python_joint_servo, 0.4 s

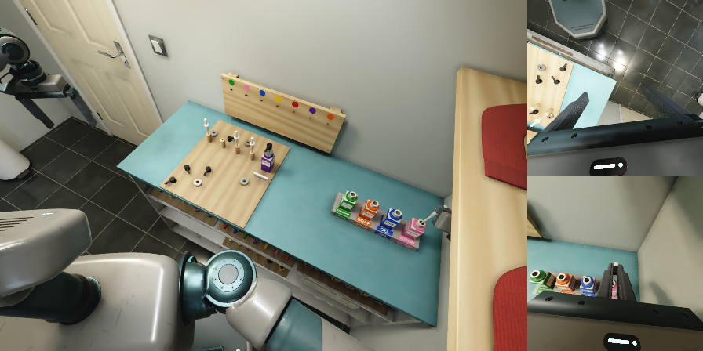R joints 86 132 -82 97 -85 44 -2, 236 -906 241, 64 -42 -64, -54 -84 0, 10. L joints 118 41 -102 86 -70 98 -136, 640 288 307, 0 0 -100, 0 100 0, 128. Torso joints 704. Base. Camera -26 -279 894, 56 -9 -82, -11 -99 4
right.servo_j([1.505, 2.301, -1.440, 1.695, -1.487, 0.771, -0.040])
right.gripper.move(0.010)
left.servo_j([2.051, 0.721, -1.786, 1.503, -1.221, 1.702, -2.374])
left.gripper.move(0.128)
torso.move(0.704)
base.move(0.000, 0.000, 0.000)

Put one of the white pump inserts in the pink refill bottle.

right.servo_j([1.579, 2.303, -1.629, 1.704, -1.552, 0.644, -0.042])
right.gripper.move(0.007)
left.servo_j([2.052, 0.720, -1.785, 1.501, -1.221, 1.705, -2.375])
torso.move(0.703)
